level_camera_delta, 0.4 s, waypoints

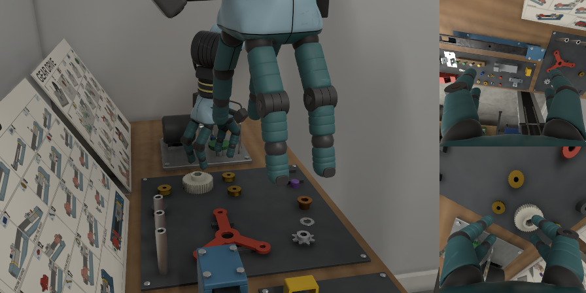R -24 366 818, -5 100 5, -71 0 -70, 59, tips 18 -38 131, 19 38 131, -19 38 131, -19 -38 131. L 36 130 337, 0 100 0, -31 0 95, 112, tips 19 66 131, 19 -66 131, -19 -66 131, -19 66 131. Base. Camera 1286, -1 39 92, 100 2 0

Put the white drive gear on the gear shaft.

R471510480494511495501t500500500i500501500m500500500r500500500 L500500500500500500500 B500500500
